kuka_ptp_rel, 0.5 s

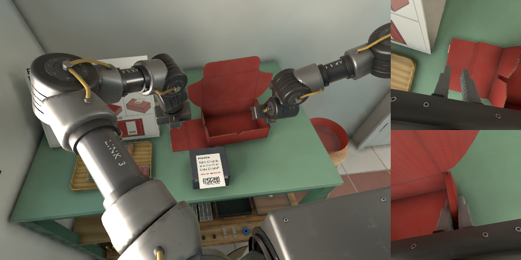R joints 95 6 -117 96 -62 -36 -1, 618 -66 35, 62 0 -79, -1 -100 0, 9. L joints 107 32 -123 101 -60 -5 -22, 590 266 78, 27 2 -96, 0 -100 -2, 20. Torso joints 680. Base. Camera 58 261 706, 62 -8 -78, -18 -98 -4

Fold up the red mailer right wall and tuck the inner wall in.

R: PTP_REL {A1 -0.49, A2 2.32, A3 -0.77, A4 4.34, A5 -0.03, A6 -2.52, A7 1.03}
R: GRIP(24.1)
L: PTP_REL {A1 -3.80, A2 2.01, A3 -0.90, A4 -1.92, A5 0.88, A6 -3.23, A7 -4.14}
SET_torso({t1 1.4})
